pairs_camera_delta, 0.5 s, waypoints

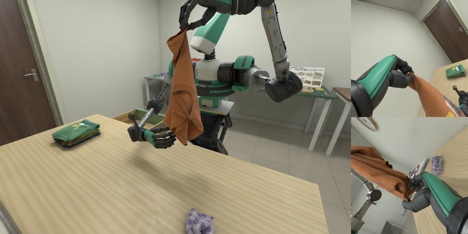R -16 61 705, 97 -26 -3, 7 39 -92, 42, tips 15 18 124, 21 76 125, 4 75 125, -12 76 122, -28 78 109. L 33 -278 504, -67 65 35, 73 66 18, 0, tips 16 -47 122, 22 -59 126, 4 -55 124, -12 -52 122, -28 -54 109. Base. Camera 1286, -1 -92 -38

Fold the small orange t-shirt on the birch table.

R: position x=+24 y=-11 z=-2 rotation rx=+0.0 ry=+0.1 rz=+0.0 grip=+1 thumb thumb_x=+0 thumb_y=-1 thumb_z=+0 index index_x=+0 index_y=+1 index_z=+0 middle middle_x=+0 middle_y=+0 middle_z=+0 ring ring_x=+0 ring_y=+0 ring_z=+0 little little_x=+0 little_y=+0 little_z=+0 | L: position x=+0 y=+0 z=+0 thumb thumb_x=+1 thumb_y=-11 thumb_z=-5 index index_x=-1 index_y=+10 index_z=-4 middle middle_x=+0 middle_y=+3 middle_z=-2 ring ring_x=+0 ring_y=+0 ring_z=+0 little little_x=+0 little_y=+0 little_z=+0 | base forward=+0 left=+0 turn_left=+0.0
